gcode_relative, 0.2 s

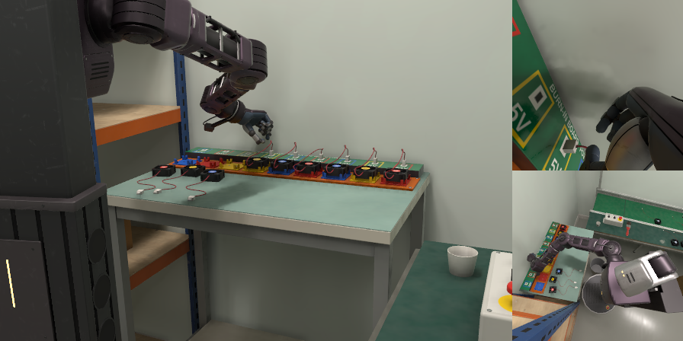R 615 -276 63, -4 -62 -79, 96 -25 15, 9, tips 14 24 90, 15 55 92, 5 36 62, -8 34 55, -18 33 50. Base. Camera -884 -583 379, 94 22 -25, 22 -98 -3

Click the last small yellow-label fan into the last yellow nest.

G91 G1 X-0.7 Y-1.2 Z0.3
